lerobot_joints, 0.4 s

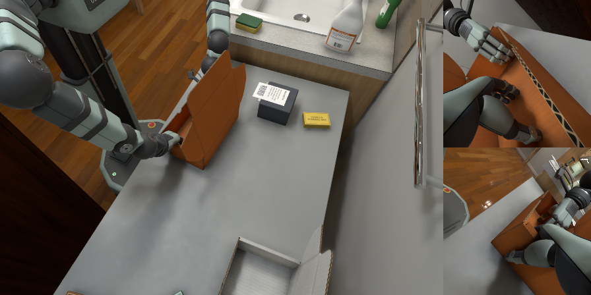R joints 99 39 20 99 -5 -19 -120, 391 -200 28, 0 -1 -100, 0 100 -1, 18, tips 14 38 105, 18 72 106, 4 66 106, -11 66 102. L joints 65 20 80 84 33 7 -125, 431 -44 15, 8 0 -100, -7 100 -1, 66, tips 13 0 105, 18 -78 106, 3 -79 105, -11 -79 102. Torso joints 825. Base. Camera 737 -546 773, -23 49 -84, 90 43 0
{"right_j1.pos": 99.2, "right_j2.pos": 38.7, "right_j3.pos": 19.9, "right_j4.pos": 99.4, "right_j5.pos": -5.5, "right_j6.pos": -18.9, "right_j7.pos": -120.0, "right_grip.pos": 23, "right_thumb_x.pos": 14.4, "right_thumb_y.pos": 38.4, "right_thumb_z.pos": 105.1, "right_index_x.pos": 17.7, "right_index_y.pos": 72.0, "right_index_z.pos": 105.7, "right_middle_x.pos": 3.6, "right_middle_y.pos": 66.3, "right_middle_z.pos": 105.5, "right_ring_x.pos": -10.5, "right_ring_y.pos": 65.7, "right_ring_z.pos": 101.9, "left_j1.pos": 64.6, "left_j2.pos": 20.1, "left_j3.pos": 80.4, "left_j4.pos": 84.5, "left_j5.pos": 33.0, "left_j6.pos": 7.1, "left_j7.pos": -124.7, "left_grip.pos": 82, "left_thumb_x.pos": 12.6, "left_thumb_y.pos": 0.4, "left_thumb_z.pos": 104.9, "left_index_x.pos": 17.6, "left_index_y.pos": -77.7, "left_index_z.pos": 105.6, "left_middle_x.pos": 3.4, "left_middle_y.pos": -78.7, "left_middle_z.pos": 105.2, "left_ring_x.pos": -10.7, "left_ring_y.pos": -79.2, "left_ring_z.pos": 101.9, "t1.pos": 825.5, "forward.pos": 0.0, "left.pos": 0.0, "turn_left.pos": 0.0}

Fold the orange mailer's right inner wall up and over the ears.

{"right_j1.pos": 99.5, "right_j2.pos": 38.6, "right_j3.pos": 20.6, "right_j4.pos": 100.1, "right_j5.pos": -5.7, "right_j6.pos": -18.2, "right_j7.pos": -119.0, "right_grip.pos": 12, "right_thumb_x.pos": 12.4, "right_thumb_y.pos": 43.2, "right_thumb_z.pos": 103.4, "right_index_x.pos": 17.7, "right_index_y.pos": 74.0, "right_index_z.pos": 105.7, "right_middle_x.pos": 4.0, "right_middle_y.pos": 65.0, "right_middle_z.pos": 105.3, "right_ring_x.pos": -10.6, "right_ring_y.pos": 66.0, "right_ring_z.pos": 101.9, "left_j1.pos": 64.4, "left_j2.pos": 19.2, "left_j3.pos": 79.6, "left_j4.pos": 83.2, "left_j5.pos": 33.7, "left_j6.pos": 7.6, "left_j7.pos": -124.8, "left_grip.pos": 80, "left_thumb_x.pos": 11.8, "left_thumb_y.pos": -0.3, "left_thumb_z.pos": 104.0, "left_index_x.pos": 18.8, "left_index_y.pos": -75.6, "left_index_z.pos": 106.4, "left_middle_x.pos": 3.4, "left_middle_y.pos": -78.8, "left_middle_z.pos": 105.2, "left_ring_x.pos": -10.7, "left_ring_y.pos": -79.3, "left_ring_z.pos": 101.8, "t1.pos": 824.9, "forward.pos": 0.1, "left.pos": 0.0, "turn_left.pos": 0.0}
